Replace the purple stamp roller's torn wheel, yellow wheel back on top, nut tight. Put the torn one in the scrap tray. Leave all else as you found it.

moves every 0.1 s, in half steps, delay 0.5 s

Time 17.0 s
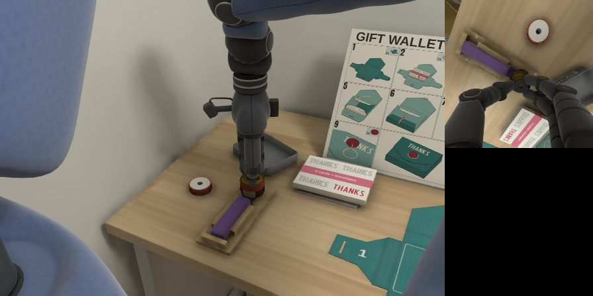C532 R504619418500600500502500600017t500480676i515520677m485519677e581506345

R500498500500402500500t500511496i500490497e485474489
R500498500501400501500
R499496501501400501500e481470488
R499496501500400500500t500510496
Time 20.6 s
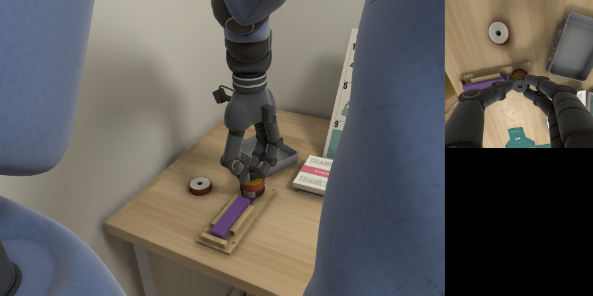C532 R503618418500600500572500569021t500477676i515521678m485520678e538467330

R497498500500604500500
R496498502501604499500
R499498501499604499500e536530517
R499500501499604499500
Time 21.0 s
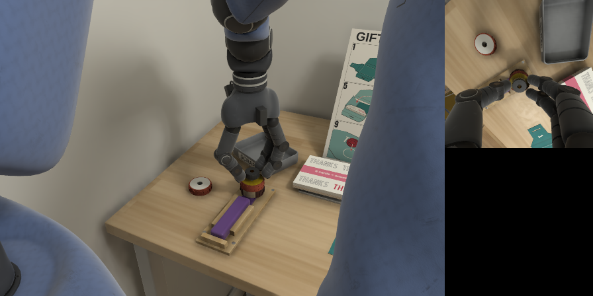C532 R503618419499600500595500532031t500473676i515526678m485526678e545470331

R499498501500604500500
R499500501500602500500e535532515
R500500500499602499500
R499498499499600499500
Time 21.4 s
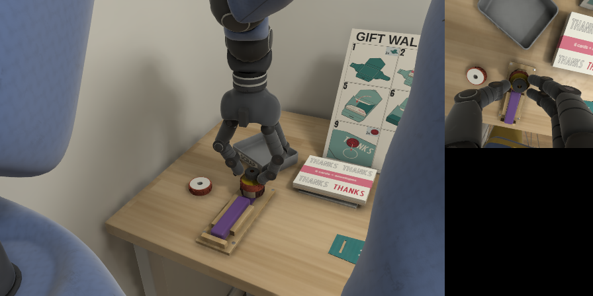C532 R503618419500600500590501457032t500472676i515527678m485527678e554476333

R500500500499600499500e528532514
R500498500499600499500
R499498499499600499500
R499498499500600497500e526530513
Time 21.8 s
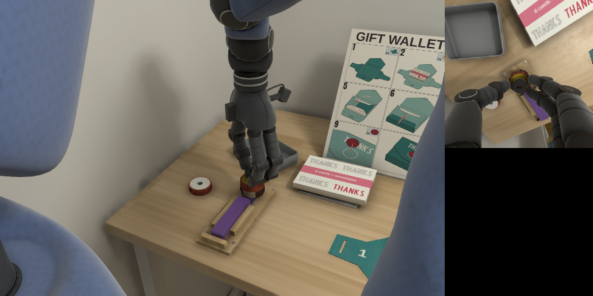C532 R504618419499600500535501406032t500472676i515527678m485527678e563483336

R499500499501598499500
R497500497500598500500e522530512
R497500497499600499500
R497498497499600499500
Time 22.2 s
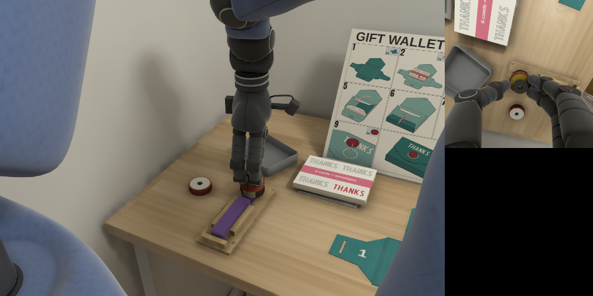C532 R504618419499600500462500407032t500472676i515527678m485527678e569489339

R496498499500600500500e522532512
R497498497500600500500
R497498497499598499500e516528512
R496500499499598499500
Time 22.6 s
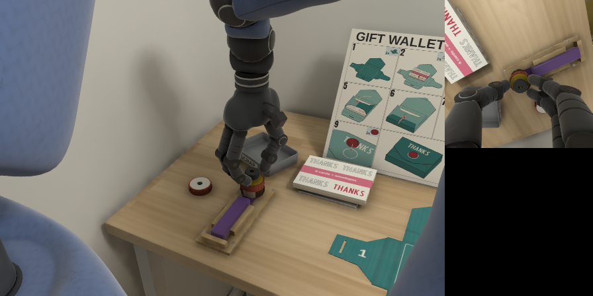C532 R504618419500600500410500457033t500472676i515527678m485527678e575496341

R496500499500600500500e513528512
R496500499500600500500
R496498499500596500500t500505500i500495500m500495500e507516507
R496498499500582500500e491490498
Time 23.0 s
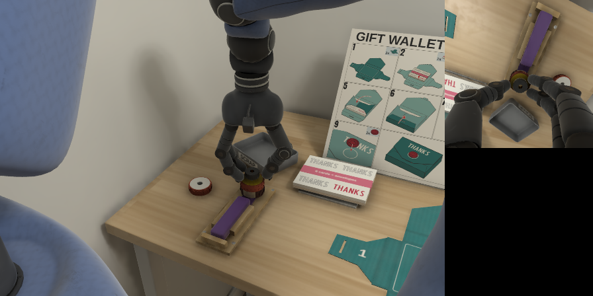C532 R504618418500600500405500530033t500472676i515527678m485527678e579502343

R496496499499566499500i500495500
R496498499500542500500t500504500i500495500m500495500e499500501
R497500500500524500500t500504500i500495500m500499500
R499498499500514500500t500503499i500498499m500498499
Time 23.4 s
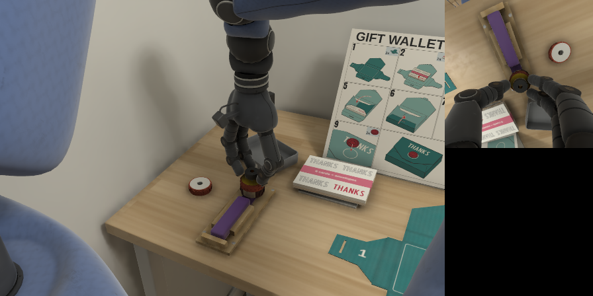C532 R504618418500600500450500586033t500472676i515527678m485527678e582508345

R496498499500508500500t500506497i500496498m500496498
R497498500t500508496i500494497m500493497
R497498500t500506498i500495498m500495499
Rt500506498i500494498m500495499
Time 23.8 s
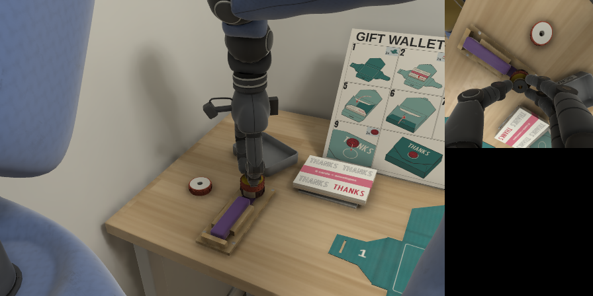C532 R504618418500600500497500600023t500477676i515522678m485522678e581507345

hold
Rt500507498
R497498500500492500500m500495499
R497498500500470500500i500494498
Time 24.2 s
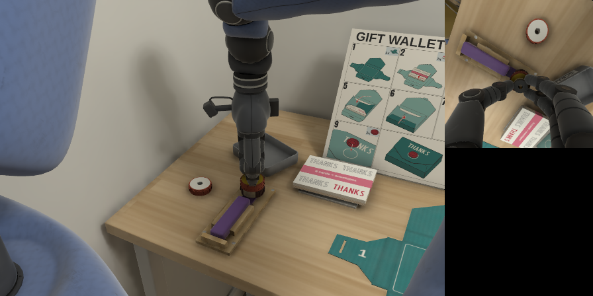C532 R504618418500600500504500600019t500479676i515520678m485521677e581507345

R499498499500444500500t500508497i500493498m500494498
R500498500500422500500t500509497e488480492
R500496500500408500500t500510497i500492498m500493498
R500496500500402500500
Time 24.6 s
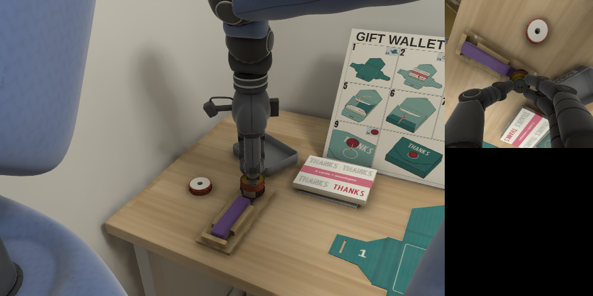C532 R504618418500600500504500600018t500479676i515520677m485520677e581507345

R500498500500400500500i500491497e484474491
R500498503500402500500
R499498501500400500500e480470490
R497496503501400501500
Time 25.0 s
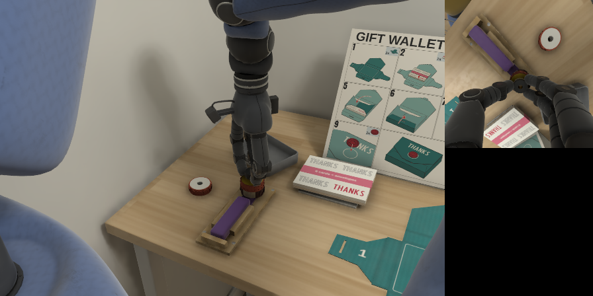C532 R504619418500600500467500594018t500479676i515520677m485520677e580504344

R497496503501402501500e478472488
R499498501500402500500
R496496502501400499500
R497496503501400499500e473472491
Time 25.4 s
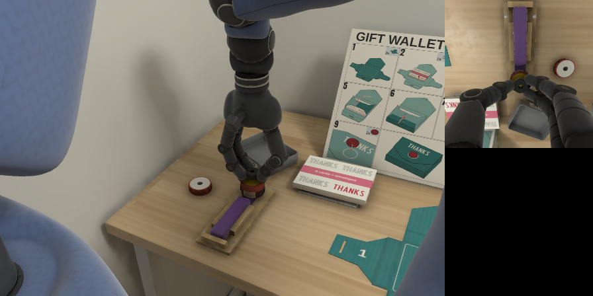C532 R505618418500600500412500548018t500480676i515520678m485520678e576498342

R497498503500402500500
R497498500500402500500e473472491
R496496502500402500500
R496496502500400500500e467470489
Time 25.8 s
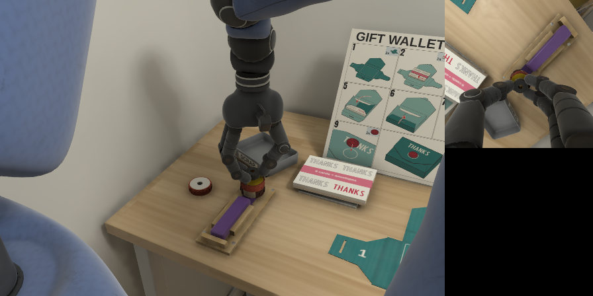C532 R505618419500600500403500476018t500480676i515520678m485520678e571492339

R494498500501396501500
R496496499501396501500e467472489
R497496500500396500500
R494496500500398500500
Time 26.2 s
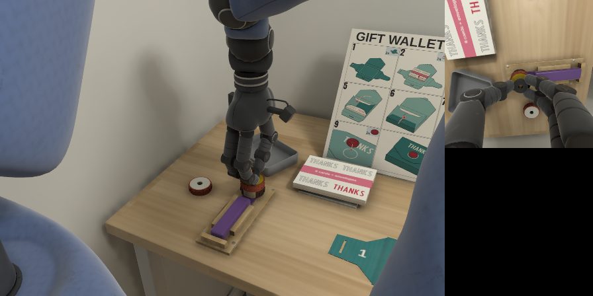C532 R504618419500600500444500417018t500480676i515520678m485520678e565486337

R494498500500396500500e460474490
R497496500500396500500
R497496497500398500500
R497496497501396501500e460476488
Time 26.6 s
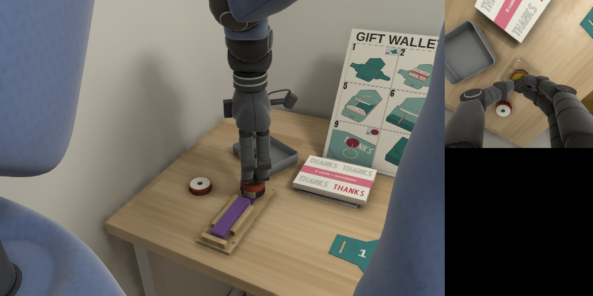C532 R504618419500600500517500401018t500480676i515520678m485520678e557479335

R499496499501396501500
R497496497500398500500
R497496497500398500500e454480491
R500496497500400500500e464486492
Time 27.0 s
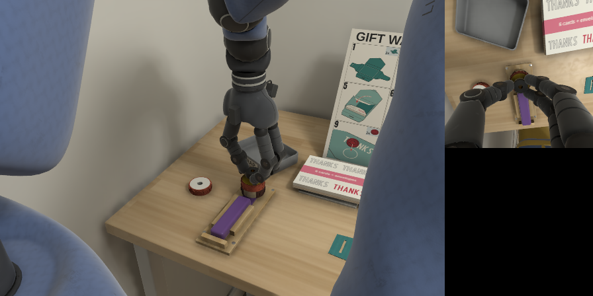C532 R503618419500600500581499441018t500480676i515520678m485520678e548473333

R500498497500418500500e499500499
R500498500500440500500t500506497i500494498m500495498
R500498500t500502500i500499500m500499500
R499496499500498500500t500499500i500501500m500501500
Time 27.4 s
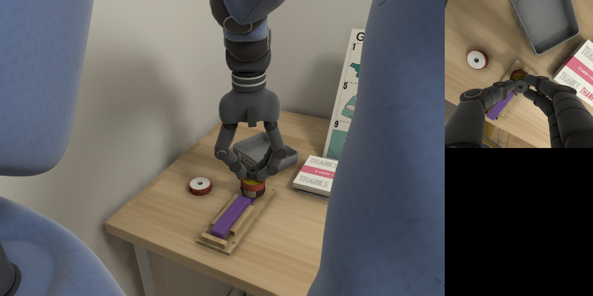C532 R503618419500600500599500514018t500480676i515520678m485520678e539468330

R497496500500508500500t500498500i500503500m500503500
R497498500500518500500t500497500i500504500m500504500
R497498500500538500500t500495500i500506500m500506500
R497498500500562500500t500495500
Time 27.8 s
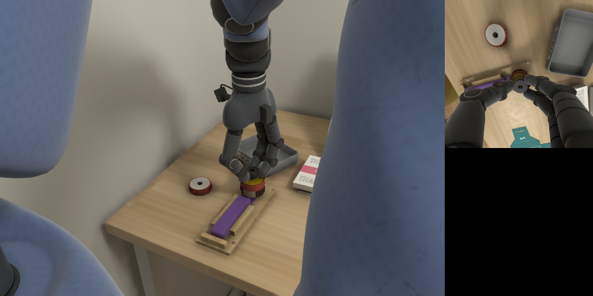C532 R503618418500600500573500568018t500479676i515520678m485520678e535466329

R497500500501584499500
R499500501501598499500
R497498503500604500500e545526516
R499498501500604500500
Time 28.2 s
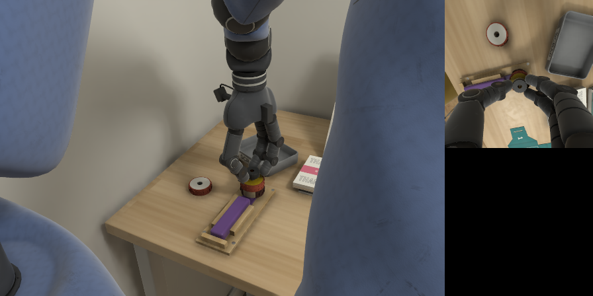C532 R503618418500600500576500565023t500476677i515522678m485522678e536466329

R497498500499604499500
R497500500499604499500e539532517
R499500501500604500500
R499498501500604500500e536530514
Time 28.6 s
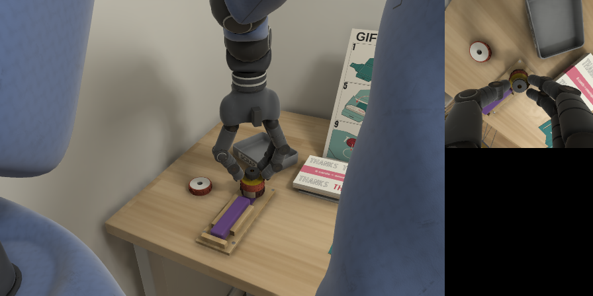C532 R503618419500600500599500513032t500472677i515527678m485527678e544470331

R499498501500604500500
R499500501499604499500
R500498500499602499500e532532516
R499498499499600499500
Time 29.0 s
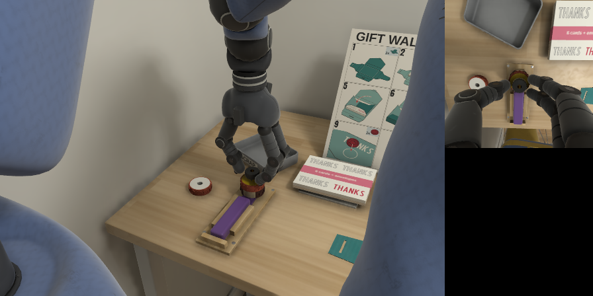C532 R503618419500600500580500440033t500471677i515527678m485527678e554476334

R499500499500600497500e528530514
R499500499499598499500
R499498499500598500500e526530513
R499498499500600500500
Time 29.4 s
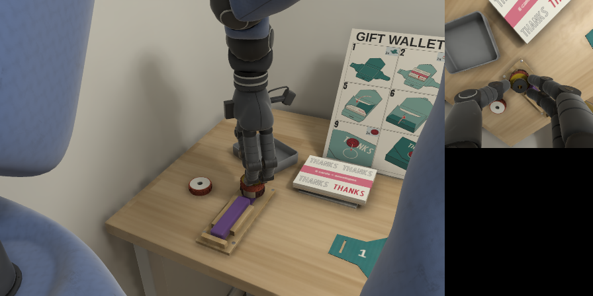C532 R504618419499600500505500400033t500471677i515527678m485527678e564484337

R497498497499600499500
R497500497499598499500e520530513
R496500499499598499500
R497498497500598500500e519530512
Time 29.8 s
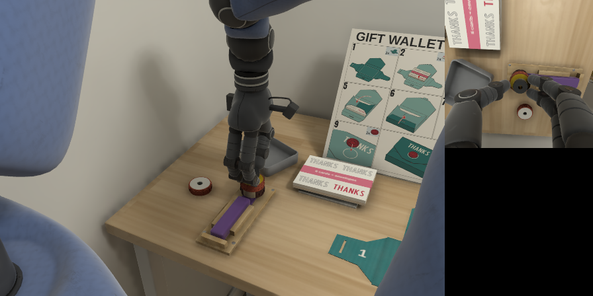C532 R504618419500600500444500417033t500471677i515527678m485527678e569489339

R497498497500600500500
R497498497500600500500
R496500499499600499500e515530513
R496500499499598499500
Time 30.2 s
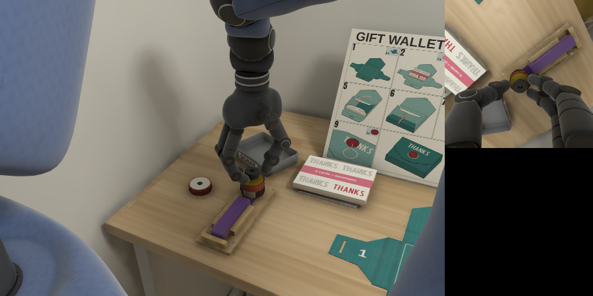C532 R504618419500600500403500477033t500471677i515527678m485527678e574495341

R496498499499598499500e513528512
R496498499500594500500t500505500i500495500m500495500e506512505
R496498499500582500500e491486498
R496498499500562500500t500505500i500495500
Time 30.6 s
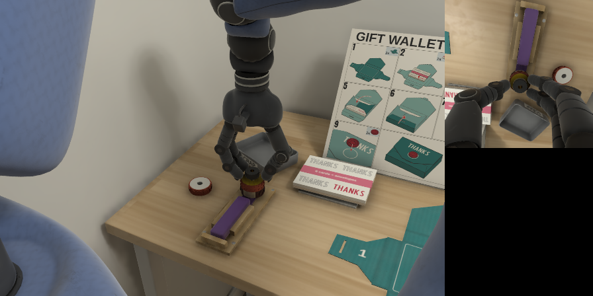C532 R504618418499600500413499549033t500471677i515527678m485527678e579502343

R496498499500540500500t500505500i500495500m500495500
R497500500500524500500t500502500i500499500m500500501
R497498500500512500500t500503499i500498499m500497499
R496498499500506500500t500506497i500496498m500495498
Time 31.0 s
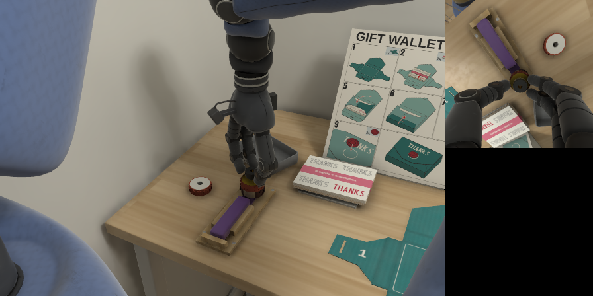C532 R504618418500600500467500595032t500472677i515526678m485526678e581506345

Rt500509496i500494497m500493497
Ri500494498
Rt500509497i500493498m500493498
hold
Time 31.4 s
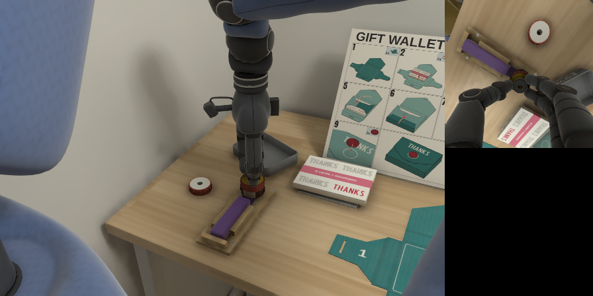C532 R504618418500600500501500600021t500478677i515521678m485522678e581506345

R500498500500492497500i500492498m500493498e493492499
R500498500500468497500t500509497
R497496500500442500500m500493498
R499496501499420501500t500510497e491480489
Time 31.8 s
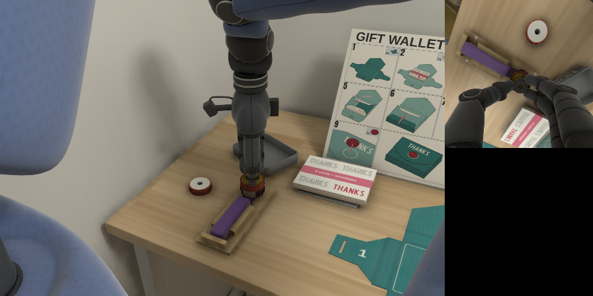C532 R504618418499600500504500600018t500479676i515520677m485520677e581506345

R501496501500406500500
R500496500500400500500e484472488
R500496500500400500500
R499498501500402500500e481472491
